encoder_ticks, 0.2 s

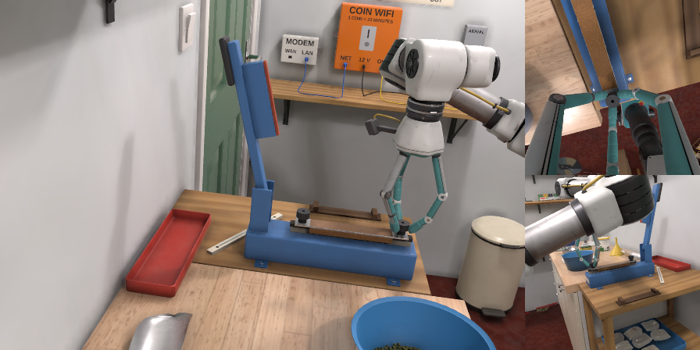R joints 124 6 -73 114 116 -99 -119, 413 146 95, 0 0 -100, -61 -79 1, 19, tips 0 -16 199, 14 7 199, -14 8 199. Torso joints 167. Camera 439 1080 545, 23 -89 -39, -96 -28 8
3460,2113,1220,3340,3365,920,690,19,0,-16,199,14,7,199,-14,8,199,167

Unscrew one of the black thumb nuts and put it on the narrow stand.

3425,2105,1246,3344,3346,889,250,4,0,-9,197,4,2,195,-3,3,195,168
